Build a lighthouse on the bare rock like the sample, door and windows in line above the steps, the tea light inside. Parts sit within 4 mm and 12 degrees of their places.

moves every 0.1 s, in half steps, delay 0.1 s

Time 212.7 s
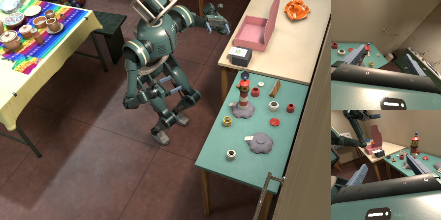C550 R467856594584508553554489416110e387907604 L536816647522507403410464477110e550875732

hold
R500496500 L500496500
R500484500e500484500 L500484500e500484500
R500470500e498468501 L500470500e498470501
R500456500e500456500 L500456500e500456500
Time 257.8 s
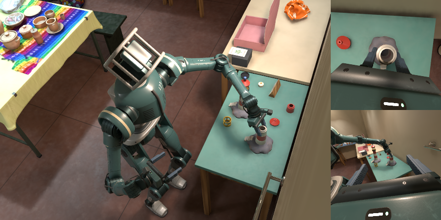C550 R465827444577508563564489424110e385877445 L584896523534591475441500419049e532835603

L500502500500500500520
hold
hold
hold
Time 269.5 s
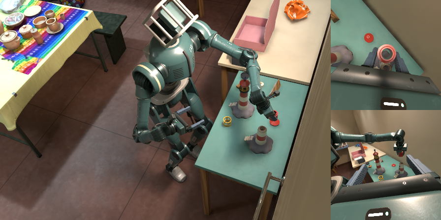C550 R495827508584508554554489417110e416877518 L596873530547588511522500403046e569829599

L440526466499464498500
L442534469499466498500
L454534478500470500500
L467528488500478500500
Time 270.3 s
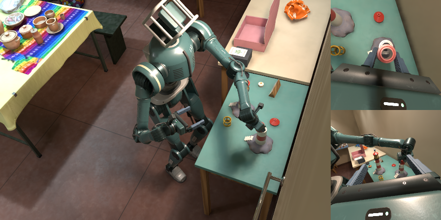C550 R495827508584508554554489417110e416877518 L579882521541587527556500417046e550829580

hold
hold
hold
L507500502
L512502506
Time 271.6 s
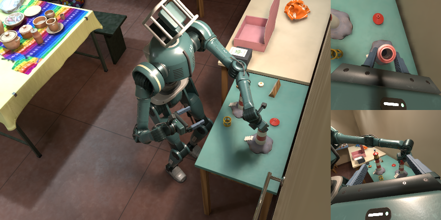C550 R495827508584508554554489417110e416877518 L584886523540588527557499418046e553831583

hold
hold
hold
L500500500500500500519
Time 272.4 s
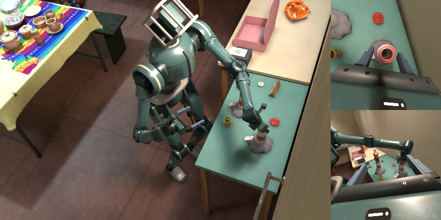C550 R495827508584508554554489417110e416877518 L584887523540588527556499417065e553832583

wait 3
L499484498500500500512
L500464497
L514442504
L526430517500498503500
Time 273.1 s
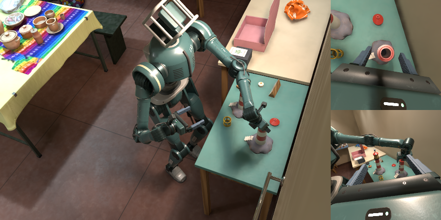C550 R495827508584508554554489417110e416877518 L584882523540588526556499417077e553830582

L541424536500496503500
L547426552498496501500e562464550
L547442572498496501500e575454573
L543460586e575450586
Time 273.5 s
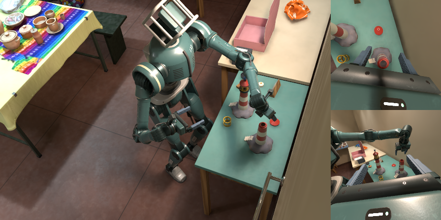C550 R495827508584508554554489417110e416877518 L592866532538588526558499419077e563823590

L538480597501496502500e567456595
L532494602500496503500e559458601
Re500498503 L527508606500496503500e548458602
L523518607500496503500e538478600
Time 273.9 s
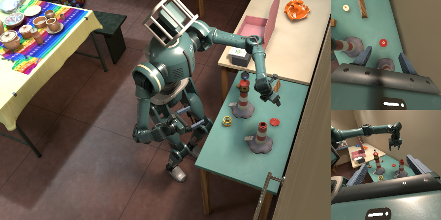C550 R495827508584508554554489417110e416877518 L600862552537589526560499420077e578813610

L519526602500496503500e528498597
L517530602500496503500
L512534603500496503500
L509536602500496503500
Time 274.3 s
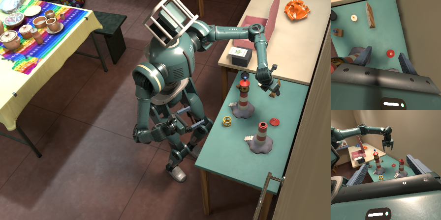C550 R495827508584508554554489417110e416878518 L603868575535590527562499422077e584811631

L508540598500496503500
L506542597500496503500
L502544596498496501500
L497546596498496501500
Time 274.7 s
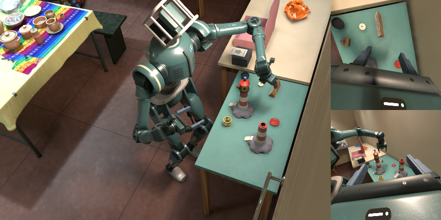C550 R495827508584508554554489417110e416878518 L604877596533591527564499423077e584814652

L496550595500496503500
L493552595500496503500
L490552594497496502500
L486552592
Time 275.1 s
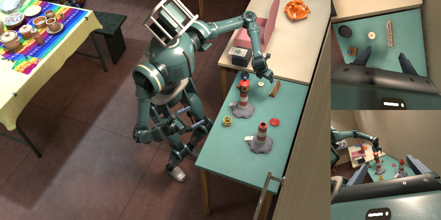C550 R495827508584508554554489417110e416878518 L603887616531591527566499425077e579817671

L482554590498496501500
L478554589500496503500
L473556585500496503500
L467556584498496501500
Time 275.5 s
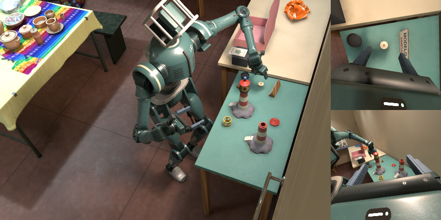C550 R495827508584508554554489417110e416878518 L599899636529592526568499427077e571818687

L458556582498496501500
L451554577498496501500
L444552565498496501500
L439546556
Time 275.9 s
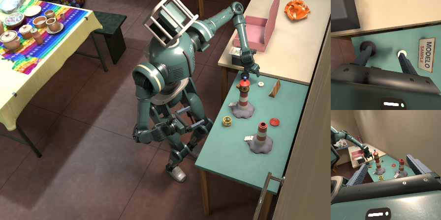C550 R495827508584508554554489417110e416878518 L589911653528593526570499429077e563816697

L447532537498498501500
L461518521
L479508509
hold
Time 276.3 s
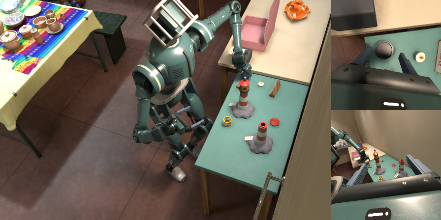C550 R495827508584508554554489417110e416878518 L579917660527593525571499430077e560815700

hold
hold
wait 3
L503516500500500503500
L505530503
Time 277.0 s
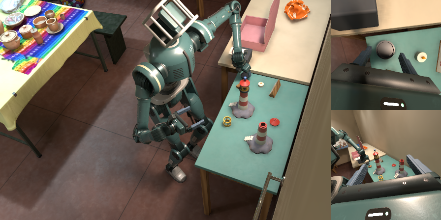C550 R495827508584508554554489417110e416878518 L579917660527593525571499430077e559815700

L505532506
L505526506
L504522505
L504518502
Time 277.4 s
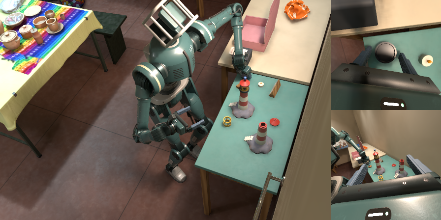C550 R495827508584508554554489417110e416878518 L580924661526593526571500430077e562817698

hold
L500502500500498500500
hold
hold
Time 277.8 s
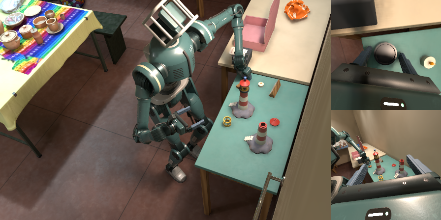C550 R495827508584508554554489417110e416878518 L580925661525593526572500430077e563818697

L501500502500500500492
hold
hold
L500500500500500500492
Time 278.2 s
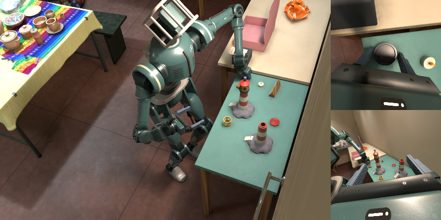C550 R495827508584508554554489417110e416878518 L580925661525593526572500430069e563818697

hold
L500500500500500500492
hold
hold
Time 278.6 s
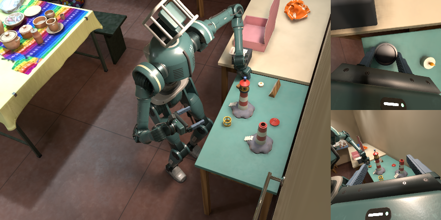C550 R495827508584508554554489417110e416878518 L580925661525593526572500430058e563818697

L499498498500502500500
L502484496500504500492
L510468490500508500500
L526458469500518500500
L542456447500530500500
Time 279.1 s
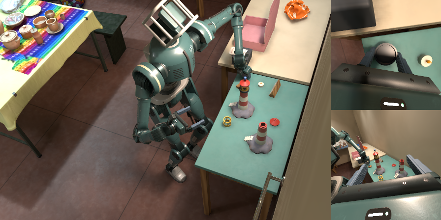C550 R495827508584508554554489417110e416878518 L581922660526593525569500428058e562817698

L550456430500536500500
L549458423500538500500
L546460423500538500500
L545460421500538500500
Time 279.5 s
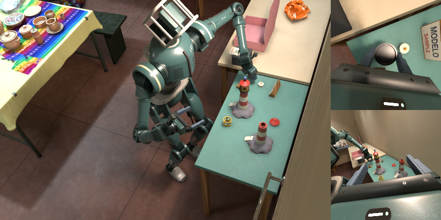C550 R495827508584508554554489417110e416878518 L591913647531593518550500413058e563817696

L542460418499538498500e526504469
L537462415499540498500e528500465
L534462414500540500500e529500462
L529462414500538500500e529502456
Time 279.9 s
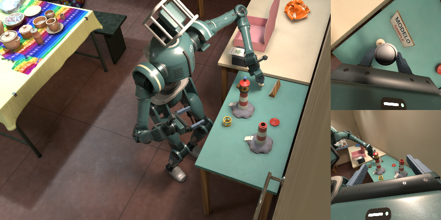C550 R495827508584508554554489417110e416877518 L600904629535593508523500403058e569818690

L525462412500538500500
L521464410500538500500
L517466408499538498500
L511466407499540498500
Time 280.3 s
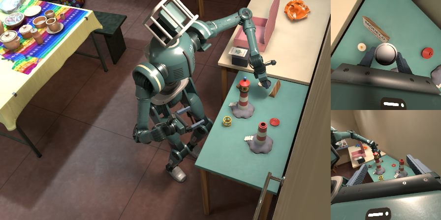C550 R495827508584508554554489417110e416878518 L606897611536593499495500400058e575818680

L508466407500540500500
L502468406500538500500
L497468406498538501500
L491470408500538500500e519486437
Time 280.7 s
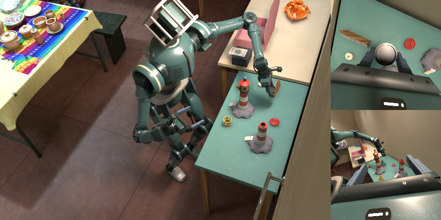C550 R495827508584508554554489417110e416878518 L608889591534593488467500406058e580818668

L484470406500538500500
L478472405499538498500
L474474409498538501500
L468476411500540500500
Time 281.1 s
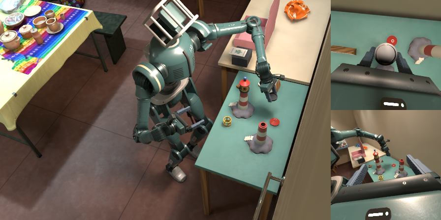C550 R495827508584508554554489417110e416878518 L605883570530593479442501419058e584816654

L462476410500540500500
L457478414499538498500
L454480416499538498500
L451482419500538500500e494492431
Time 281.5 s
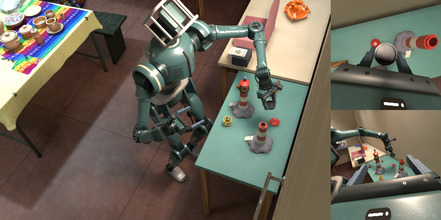C550 R495827508584508554554489417110e416878518 L597878551523593472421501439058e585815640

L447484420500538500500e491494433
L446486425498536501500e489494437
L451492442498530501500e489500450
L465492459500520500500
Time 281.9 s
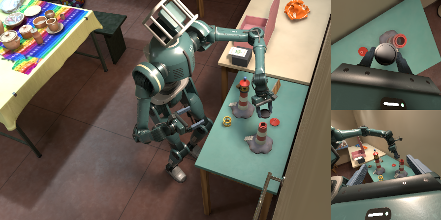C550 R495827508584508554554489417110e416877518 L586875534514593467407501464058e583814626

L481496479500510500500
hold
hold
hold
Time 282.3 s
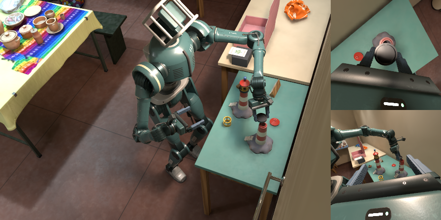C550 R495827508584508554554489417110e416877518 L582874528511593465404501473058e582814621

hold
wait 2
L502500493
L505502483
L504504476
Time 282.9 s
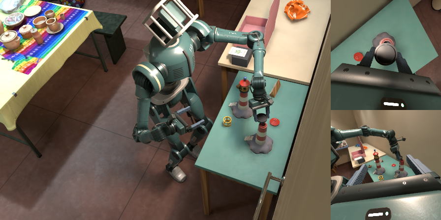C550 R495827508584508554554489417110e416877518 L582874527511593465404501473058e582814621

L506506475
L505506481
L504508486
L501512492
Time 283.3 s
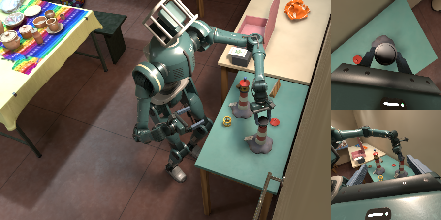C550 R495827508584508554554489417110e416877518 L583875523510593466404501472058e580815616

L500514497
L500514500
L501512502
L500508500
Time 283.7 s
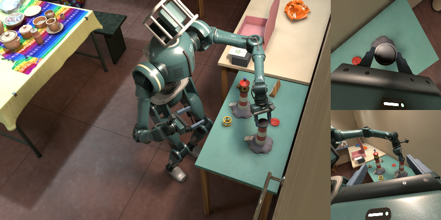C550 R495827508584508554554489417110e416877518 L583878522511593465404501473058e580817615

hold
hold
L500500500500502500519
hold
hold
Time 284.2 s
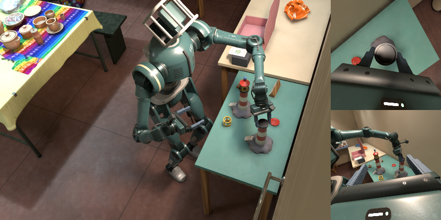C550 R495827508584508554554489417110e416877518 L583879522510593465404501473064e580817615

hold
hold
hold
L501484504500498500500
L506466511500496500500
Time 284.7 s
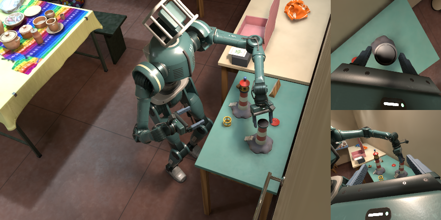C550 R495827508584508554554489417110e416877518 L583879522510593465404501473077e580817615

L522460531500490500500
L539468553500484500500
L555484573500478500500
L558502587500476500500
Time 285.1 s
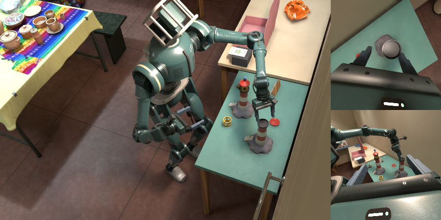C550 R495827508584508554554489417110e416877518 L588872528513593466406501467077e582814621

L555518592501476502500
L552528594501474502500
L546534597500474500500e504504583
L540536596500476500500e499504580
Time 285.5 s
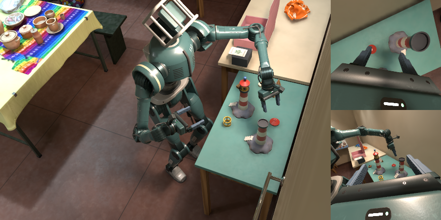C550 R495827508584508554554489417110e416877518 L599874548518593469414500450077e585815639

L534538595500476500500e495506581
L530540596500474500500
L525544600500474500500
L520542599500476500500
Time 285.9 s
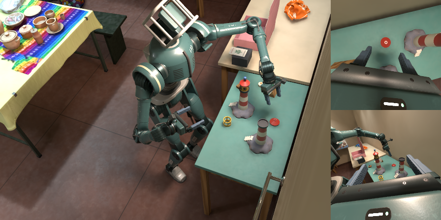C550 R495827508584508554554489417110e416878517 L607883569524593472424500434077e584816656

L514546601502476499500
L510546599500474500500
L505546600500474500500
L501546601500476500500
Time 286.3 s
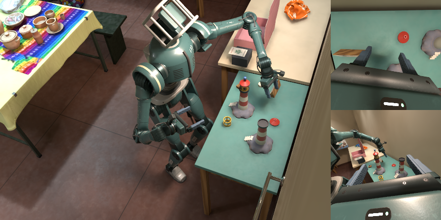C550 R495827508584508554554489417110e416878517 L610892590529593477438500422077e579818672

L495546601501476502500
L491544599501474502500
L486544598500474500500e467490549
L481544599500476500500
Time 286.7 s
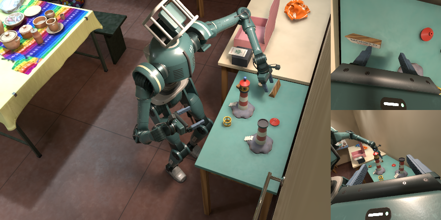C550 R495827508584508554554489417110e416878517 L609902612532593483453500412077e572819686

L478542594500476500500
L474540587500478500500
L478530569502482499500
L484520548502488499500
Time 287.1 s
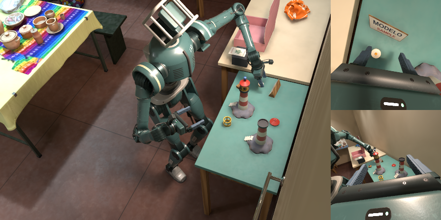C550 R495827508584508554554489417110e416878518 L604911632535593488470500405077e564817696

L492510522500494500500
L498502507
hold
hold
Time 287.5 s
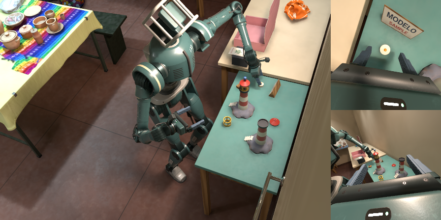C550 R495827508584508554554489417110e416878518 L601913638536593491475500403077e562816698

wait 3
L504518499500500500492
L508534497
L509540498
L509534498500500500492
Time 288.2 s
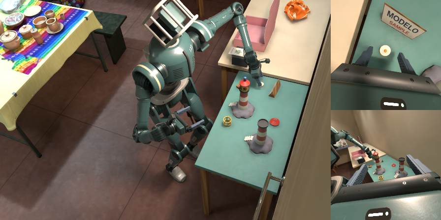C550 R495827508584508554554489417110e416878518 L602917638536593491475500403069e563817696

L506526498
L504518499500500500494
L502510499
L500504500
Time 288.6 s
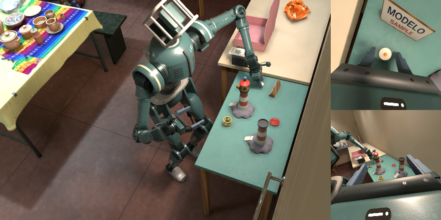C550 R495827508584508554554489417110e416877518 L604923638535593491475500403054e566819693

L500500500
hold
L500500500500500500492
hold
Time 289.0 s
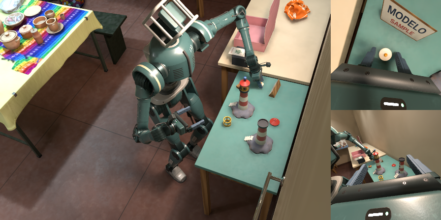C550 R495827508584508554554489417110e416878518 L604923638535593491475500403050e566820693

L500500500500500500492
hold
L500500500500500500492
hold
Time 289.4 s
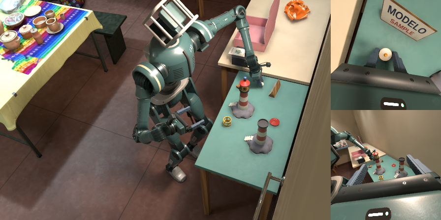C550 R495827508584508554554489417110e416878518 L604923638535593491475500403035e566820693

L500500500500500500492
hold
L500496500
L502482499
L503464498500504500500
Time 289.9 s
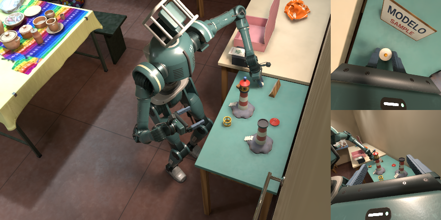C550 R495827508584508554554489417110e416878518 L604923638535593491475500403034e566819693

L505440491500510500500
L508420481500516500500
L510410467500520500500
L508406455500524500500
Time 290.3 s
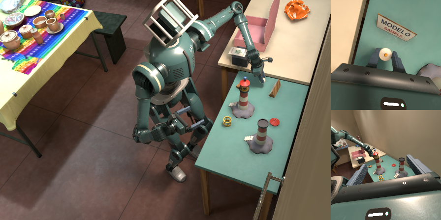C550 R495827508584508554554489417110e416878518 L605909635535593488467500406034e562816697

L504410443500524500500
L500416436500524500500
L497424426500524500500
L496430417500522500500
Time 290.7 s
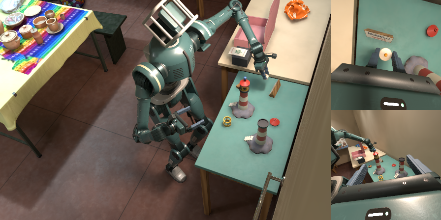C550 R495827508584508554554489417110e416878518 L606890622532593482451500413034e562814698

L492438409500522500500
L489446409500522500500e545498444
L487452406500524500500e548494434
L484458403500524500500
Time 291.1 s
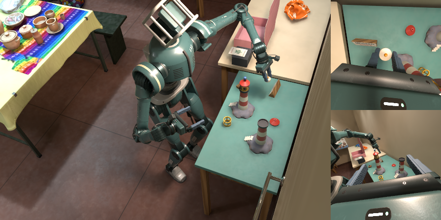C550 R495827508584508554554489417110e416877518 L604877603529593477437500422034e570815689

L483464401500522500500
L481468398500522500500
L479474396498522501500
L477478396500524500500
